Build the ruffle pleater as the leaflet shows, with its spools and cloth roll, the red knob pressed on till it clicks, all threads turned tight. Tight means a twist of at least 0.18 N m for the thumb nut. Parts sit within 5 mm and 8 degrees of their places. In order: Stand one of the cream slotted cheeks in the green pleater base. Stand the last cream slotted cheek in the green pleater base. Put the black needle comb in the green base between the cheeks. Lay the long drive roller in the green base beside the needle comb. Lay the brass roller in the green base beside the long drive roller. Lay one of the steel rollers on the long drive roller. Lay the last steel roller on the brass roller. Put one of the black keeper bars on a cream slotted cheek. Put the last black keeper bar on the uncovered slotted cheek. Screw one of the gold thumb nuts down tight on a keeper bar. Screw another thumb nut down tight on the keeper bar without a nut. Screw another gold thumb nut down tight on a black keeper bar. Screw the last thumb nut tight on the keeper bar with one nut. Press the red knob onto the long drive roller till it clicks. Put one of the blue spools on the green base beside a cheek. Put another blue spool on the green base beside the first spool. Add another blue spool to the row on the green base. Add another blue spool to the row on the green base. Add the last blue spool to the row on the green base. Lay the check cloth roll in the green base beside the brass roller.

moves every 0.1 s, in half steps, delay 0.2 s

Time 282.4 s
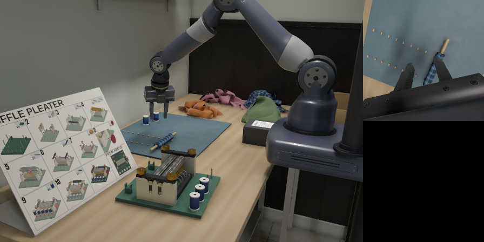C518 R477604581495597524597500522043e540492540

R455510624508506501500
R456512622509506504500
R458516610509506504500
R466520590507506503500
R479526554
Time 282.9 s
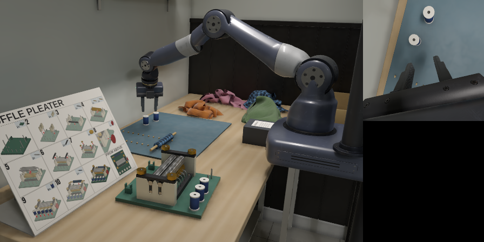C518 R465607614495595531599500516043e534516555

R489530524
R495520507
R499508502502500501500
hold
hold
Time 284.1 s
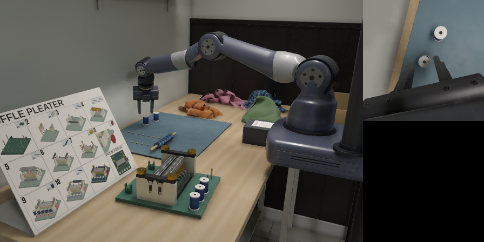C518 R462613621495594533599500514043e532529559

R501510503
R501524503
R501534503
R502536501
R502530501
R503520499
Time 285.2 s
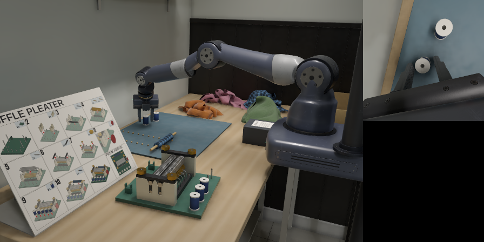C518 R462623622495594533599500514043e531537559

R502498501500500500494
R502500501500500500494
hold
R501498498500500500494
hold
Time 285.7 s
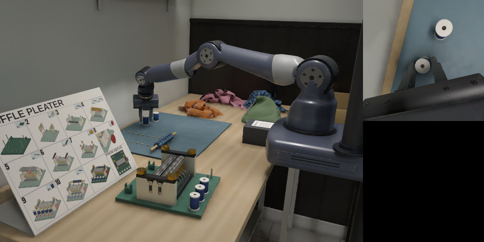C518 R462623622495594533599500514031e531537559

R503498499500500500494
hold
R502498501500500500494
hold
hold
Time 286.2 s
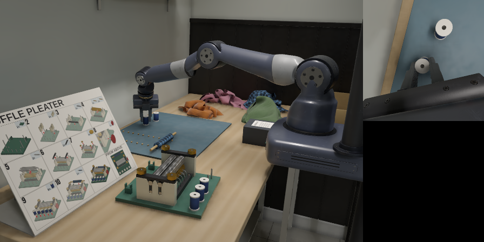C518 R462622622496594533599500514025e531538559

R503480497
R506462489
R516454463
R529460434
R541464409
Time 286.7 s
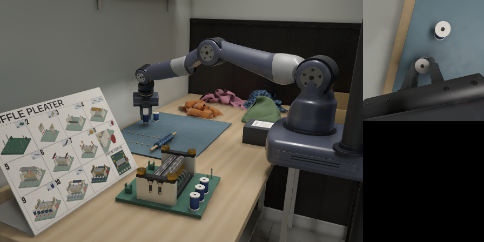C518 R462618620495594533599500514025e532527558

R549474388
R555480377500498500500
R556482376
R556482376
R556482376
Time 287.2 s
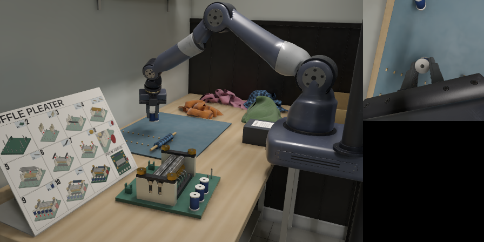C518 R474610593494594534599501515025e537498543

R555482377
R555482377499498497500
R556482376
R555482377
R555482377498500499500
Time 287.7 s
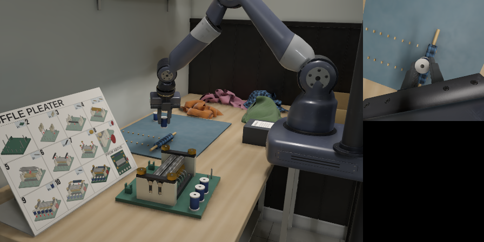C518 R488605559494594534599500516025e544481524

R555482377
R552482379498498499500
R552482379
R552482379
R553482377
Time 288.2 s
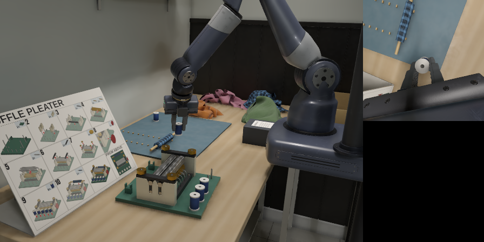C518 R503600525494594534598500518025e553472506

R552482379499500497500
R552482379499498497500
R549494386
R545514397
R534536421
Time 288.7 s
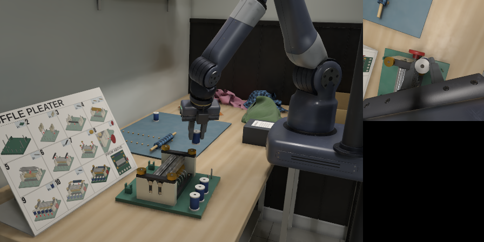C518 R517595492493594534598500519025e563468489

R522556448
R510560474
R504550491
R501530498
hold
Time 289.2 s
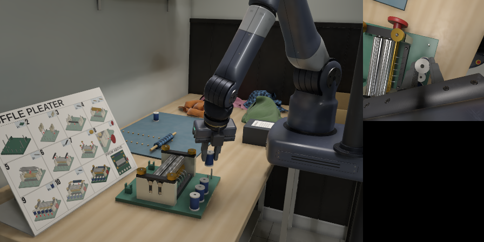C518 R524607476494594534598499519025e558476477

hold
hold
R502500501
hold
R501502503
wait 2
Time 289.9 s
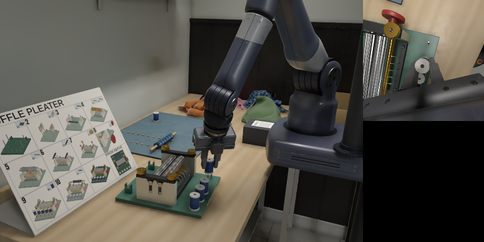C518 R524610476494594533598500519025e557477476

hold
R500502504
R500504506500498500500
R500506504
R501508503
R502510501
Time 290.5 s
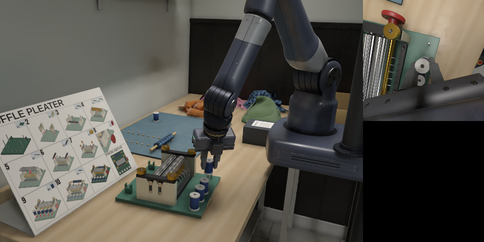C518 R524611477494594533598499519025e556477476

R502510501
R501512503
R499518502
R500522500
R502524501
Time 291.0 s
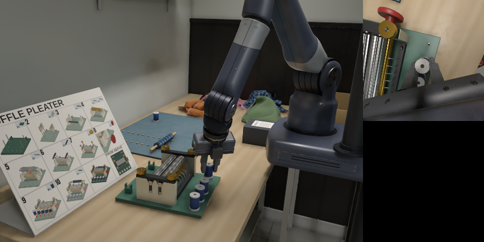C518 R523615477494594533598499519025e553480475

R502522501499500502500
R502518501
R501514503
R501508503
hold
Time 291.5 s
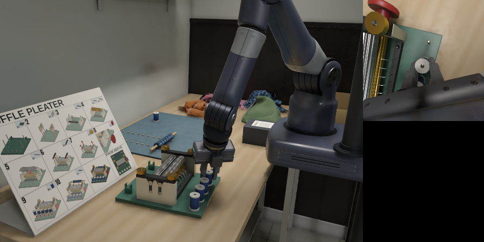C518 R524620477493594533598500519025e550484473

hold
R500500500500500500513
hold
hold
hold
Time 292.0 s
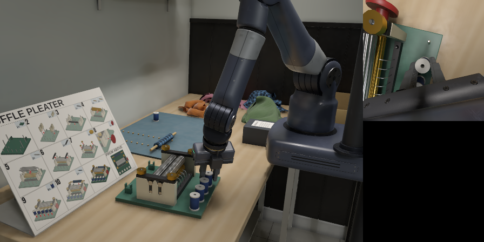C518 R523621477493594533598500519037e550485472

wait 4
R501496503
hold
hold
hold
R502482501
R501458503
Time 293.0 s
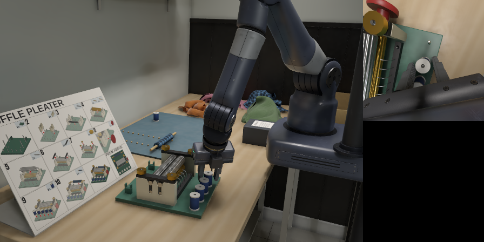C518 R523621477493594533598500519038e550484473

R499434508
R498416516500500500506
R492414533
R484422554
R474452584
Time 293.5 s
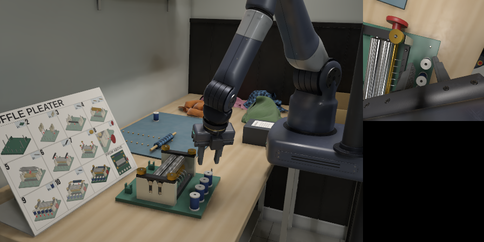C518 R522603481493594533598500519044e560472482

R466478613500502500500
R461498626
R463506627
R462510629502502501500
R459510630
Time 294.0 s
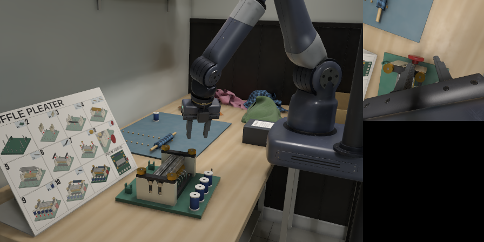C518 R513597510494594532598500518044e560468500

R460510628
R460510628
R459510630502502501500
R460510628
R459510630
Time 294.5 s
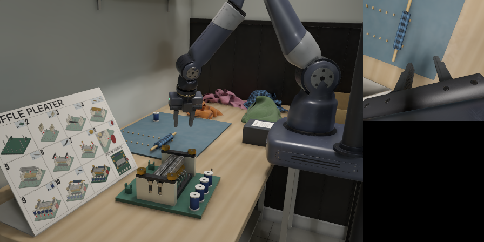C518 R502599545495594533599500517044e552473518

R458510629
R458510629
R460510628502502501500
R459512630
R459512630
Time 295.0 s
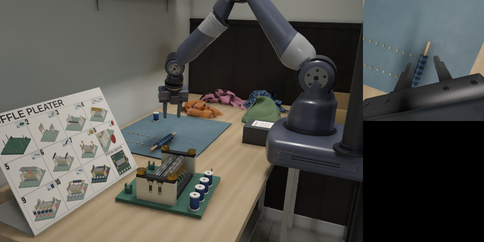C518 R491602580495594533599500516044e546484537

R459510630
R458510627501502503500
R458510627
R459512626
R463516614
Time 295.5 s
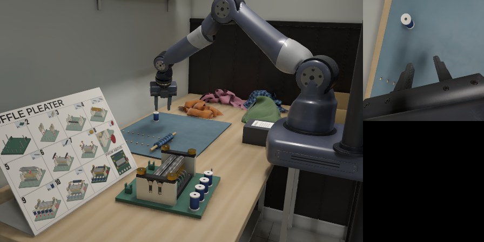C518 R479605616495594533599500515044e541503556

R469520593502502501500
R481528557
R493532525
R497520507
hold
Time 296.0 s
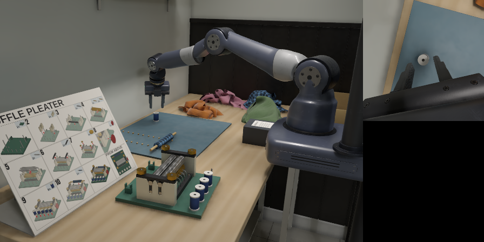C518 R473612636496594533599500514044e538528566

hold
hold
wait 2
R500498496
hold
hold
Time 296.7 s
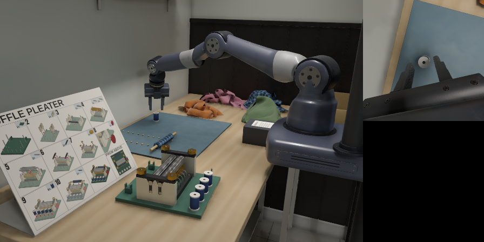C518 R472613636495594534599500514044e538529566

hold
R502510501
R503524503
R503534503498500499500
R502536501
R501530498
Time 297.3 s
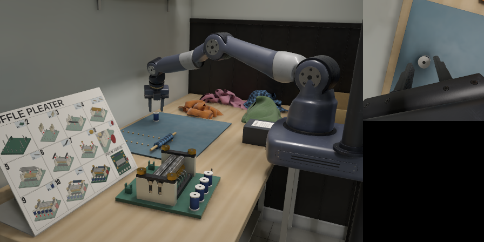C518 R472616637495594533599500514044e537533567

R501520498
R503510499
R503502499
hold
R501498498500500500494
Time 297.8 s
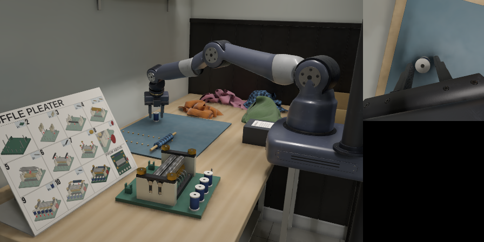C518 R473623637496594533599500514044e537537567

hold
hold
R502498501502500501494
hold
R503496499500500500494
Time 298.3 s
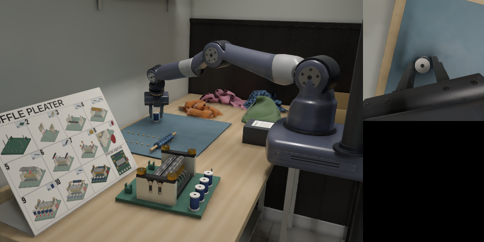C518 R472623637496594533599500514033e537537567

hold
R503498499500500500494
hold
R501498498499500502494
hold
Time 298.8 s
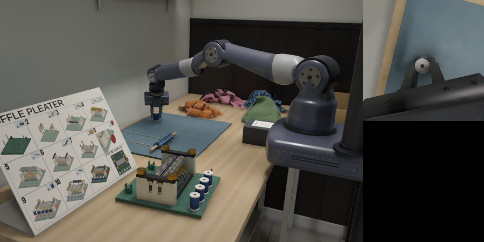C518 R473622637496594533599500514026e537537567

R502498501500500500500
hold
hold
hold
R502480494
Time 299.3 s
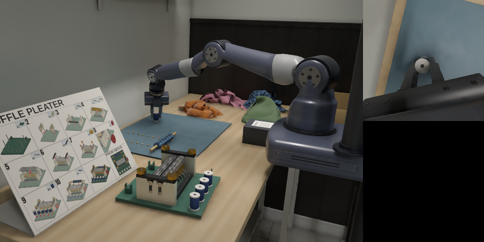C518 R472623637495594533599500514026e537537567

R505462487
R515458461
R525466433
R536472405500498500500
R546482385
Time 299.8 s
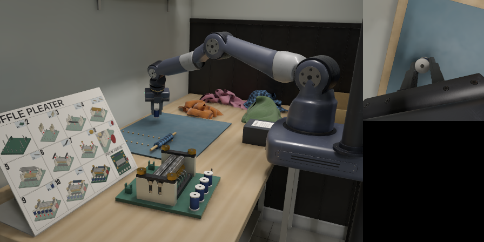C518 R474616631495594533599500514026e538520563

R550488373
R550490369
R550492369499498497500
R550492369
R549492371
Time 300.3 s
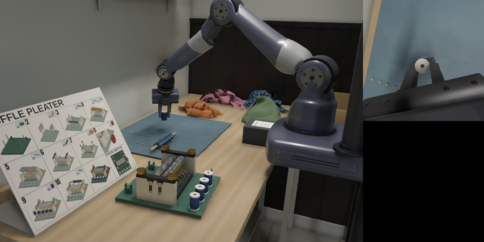C518 R486611599494594534599501515026e542494547

R551492372498500499500
R551492372
R549490371498498499500
R549490371
R549492371
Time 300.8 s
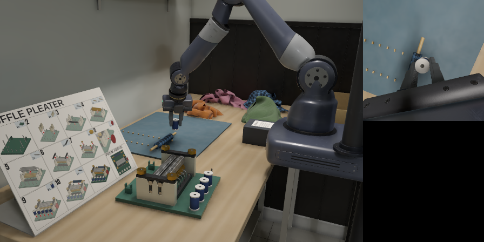C518 R499609564494594534599500516026e546480528

R548492373
R549492371
R548492373499498497500
R548492373
R548492373
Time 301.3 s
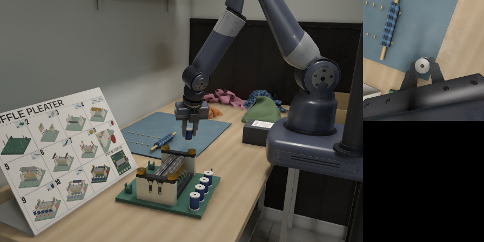C518 R512606528494594534598500517026e552473507

R547492375
R544496384500498500500
R539504397
R527516429
R512528462
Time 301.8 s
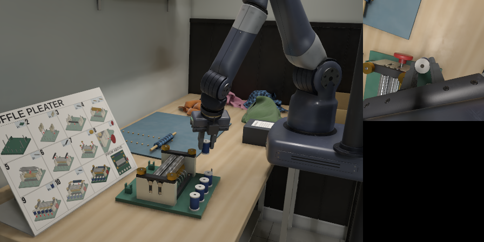C518 R525604495493594534598500519026e559471487

R502526488
R501514496
hold
hold
hold
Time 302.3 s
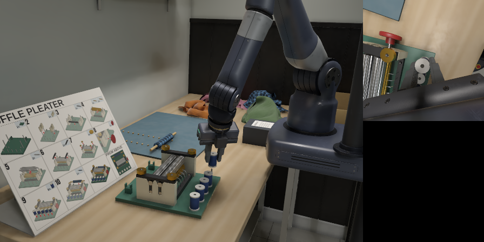C518 R527610487494594533598500519026e557474482

hold
R501498503
R500500504
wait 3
R500502504
R500506504
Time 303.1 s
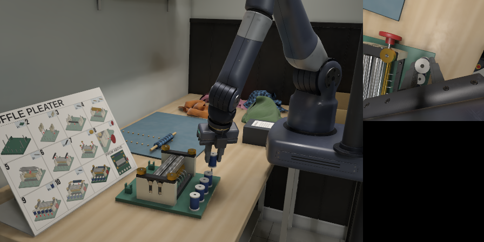C518 R527610487494594533598500519026e557474482

R500508504
R501508503
R502508501
R502510501498500499500
R500514500
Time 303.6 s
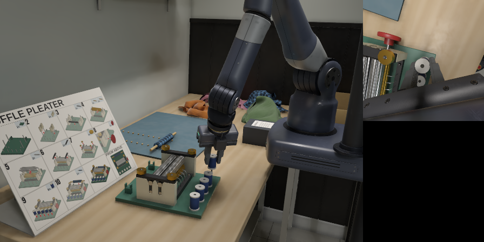C518 R527612488494594534598500519026e555476481

R499518502
R502522501
R502524501
R502522501
R500518500
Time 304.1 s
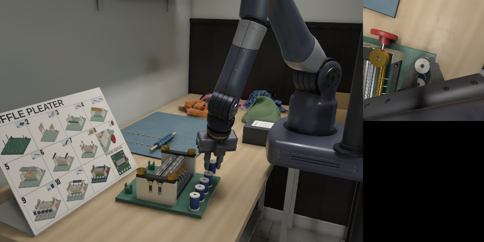C518 R527618488494594533598499519026e551480479

R502512501
R501508503
hold
hold
hold
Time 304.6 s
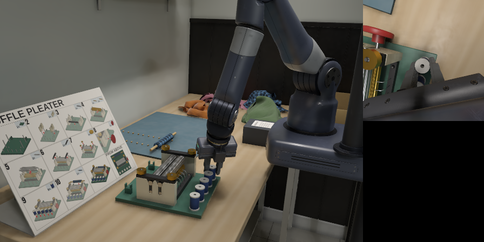C518 R527621488494594533598500519026e548483478

R502500501500500500511
hold
hold
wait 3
R501480503
R501458503
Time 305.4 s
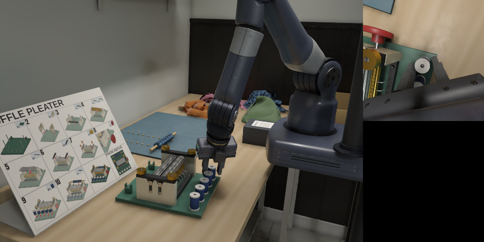C518 R527621488494594533598499519037e548483478

R500434504
R496416509
R490412522500502500500
R484420537498506499505
R466446566492518499500
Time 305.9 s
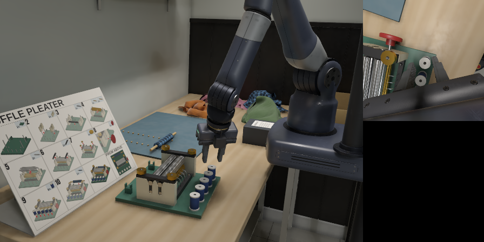C518 R526605489494594533598500519037e561470487

R452476593485526499500
R442506608485528499500
R440524612485528501500
R440532612485528501500
R440532612487528501500
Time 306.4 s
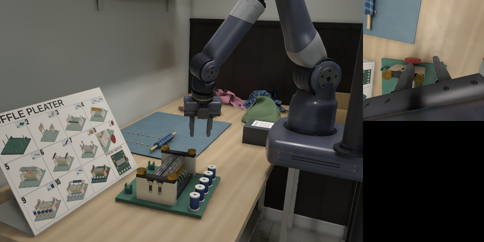C518 R514597511501597523600499500042e558469506

R440532612488526504500
R439532611488526504500
R439532611487528506500
R440532608487528506500
R446534597487524506500
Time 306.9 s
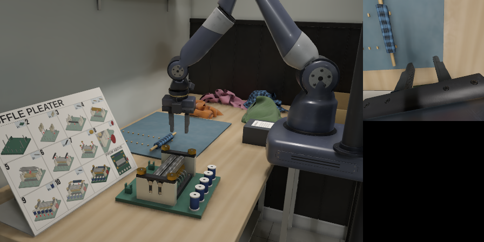C518 R497606541503600508597499474042e545481527

R458534576490518505500
R475536548497512503500
R488534521
R496520505501500503500
hold
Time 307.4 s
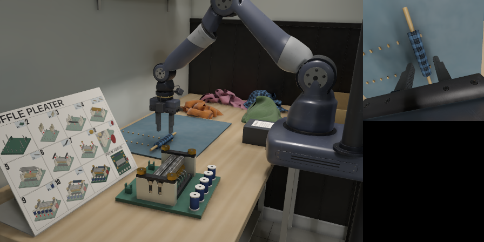C518 R486616562501600499591499457042e538494540

hold
R503498499
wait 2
R503498499
R503498497
hold
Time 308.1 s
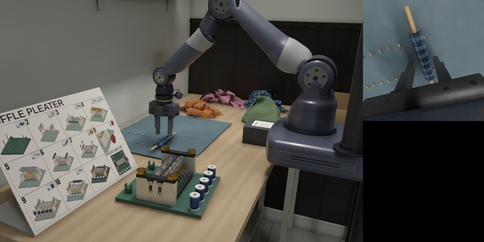C518 R486617562500600500591500458042e538495540

hold
R502498501
hold
R502502501
R501512503
R501520503
R501526503
